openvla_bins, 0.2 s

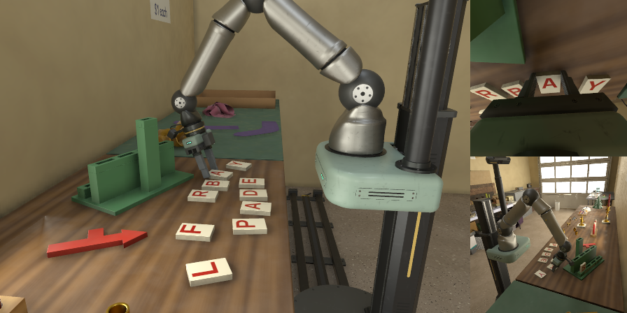R -77 44 1069, 33 93 15, 36 -28 89, 49. Base. Camera 374, 0 -96 -30

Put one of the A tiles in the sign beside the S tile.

128 123 125 128 128 129 90 128 128 128
